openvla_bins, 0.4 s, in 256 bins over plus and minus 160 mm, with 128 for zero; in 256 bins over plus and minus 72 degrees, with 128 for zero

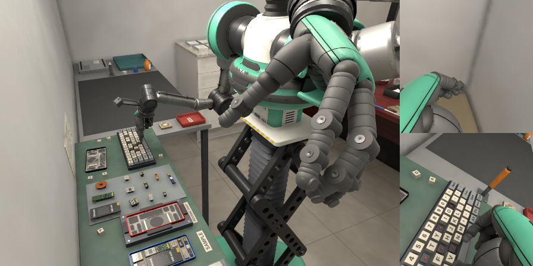R -239 11 1121, -8 92 39, -33 -39 86, 17, tips 15 24 124, 15 69 125, 6 43 74, -10 40 66, -22 39 59. L 55 7 240, -64 77 5, -42 -40 82, 96, tips 15 12 123, 21 -106 124, 4 -106 125, -13 -107 122, -28 -104 102. Base. Camera 626, -2 -87 -49

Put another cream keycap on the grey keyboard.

178 149 103 129 128 145 38 128 129 128 128 127 128 128 128 128 128 128 129 128 128 128 128 128 128 128 128 128 255 128 128 128 128 128 128 128 128 128 128 128 128 128 128 128 128 128 128
